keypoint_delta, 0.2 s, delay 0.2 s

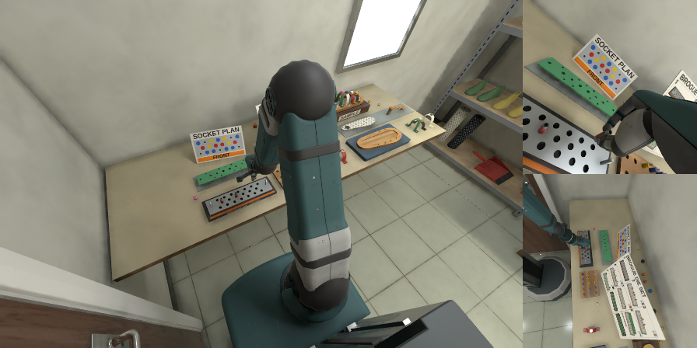R -37 705 545, 0 100 3, -30 -3 95, 1, tips 16 35 124, 17 57 125, 6 44 64. Base. Head -23 52. Camera 1621, 0 79 62, 100 0 0

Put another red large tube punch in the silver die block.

R458543467496499504496499494t501506498i501495498m500501499 B500500500 E501500
